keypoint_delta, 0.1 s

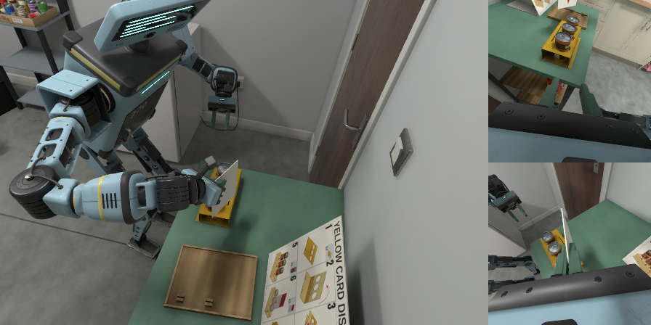R -13 660 567, 48 56 67, 81 0 -58, 2. L -34 786 963, -5 53 -84, -100 -1 5, 40. Base. Camera 1723, 6 71 70, 100 -8 0

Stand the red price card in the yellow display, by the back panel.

R525499527467500515479500517 L500500500 B500500500
